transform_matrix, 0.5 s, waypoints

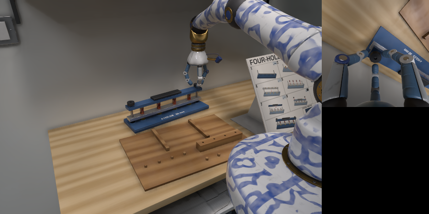R 688 -130 112, 1 0 -100, -13 99 0, 39, tips 0 -27 147, 24 14 147, -24 13 147. Base. Camera -121 462 488, 80 -40 -44, -46 -89 -4
matrix: -0.992 -0.126 0.010 0.688 -0.126 0.992 0.001 -0.130 -0.010 0.000 -1.000 0.112; gripper: 0.039; thumb: 0.000 -0.027 0.147; index: 0.024 0.014 0.147; middle: -0.024 0.013 0.147
base: 0.000 0.000 0.000

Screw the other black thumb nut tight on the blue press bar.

matrix: -0.526 -0.850 0.004 0.687 -0.850 0.526 0.001 -0.131 -0.003 -0.003 -1.000 0.112; thumb: 0.000 -0.028 0.146; index: 0.023 0.014 0.147
